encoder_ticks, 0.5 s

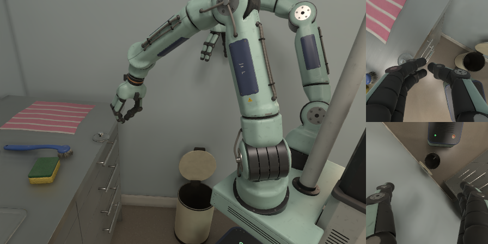R joints -10 24 7 66 -61 116 -114, 599 -232 1206, 0 0 -100, 0 100 0, 152, tips 0 -92 177, 15 90 178, -15 90 178. L joints -45 29 -59 108 -2 37 56, 625 305 997, 35 6 -94, -15 -98 -12, 1, tips 0 13 176, 15 -10 178, -15 -11 177. Torso joints 470. Camera -139 784 1442, 60 -66 -46, -71 -70 9
1938,2326,2125,2802,1354,3372,755,152,0,-92,177,15,90,178,-15,90,178,1533,2376,1377,3281,2026,2468,2691,1,0,13,176,15,-10,178,-15,-11,177,470

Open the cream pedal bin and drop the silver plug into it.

1939,2325,2125,2804,1355,3371,755,152,0,-92,177,15,90,178,-15,90,178,1654,2383,1400,3203,2039,2512,2628,42,0,33,176,15,-31,178,-15,-32,178,470
